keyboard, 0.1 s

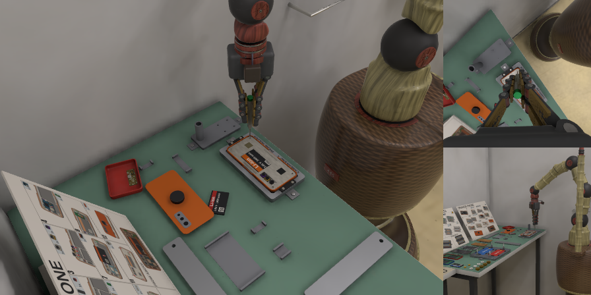R 41 619 698, 0 100 0, 100 0 6, 10. Base. Camera 1567, -3 72 69, 100 4 0

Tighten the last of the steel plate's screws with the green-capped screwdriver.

> q12 x10
